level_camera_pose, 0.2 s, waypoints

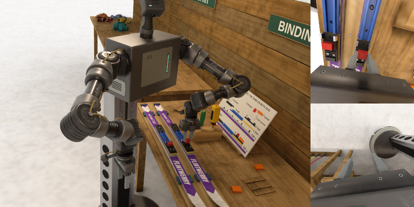R -70 883 1025, 0 100 0, -51 0 86, 58. L 257 919 1450, 0 100 1, 97 0 26, 27. Base. Camera 1836, 3 44 90, 100 -8 0
R483721506500600500449500586058 L564730613500600501597500526027 B500500500

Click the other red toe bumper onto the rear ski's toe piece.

R483721506500600500451500587058 L565730612500600500596500527000 B500500499
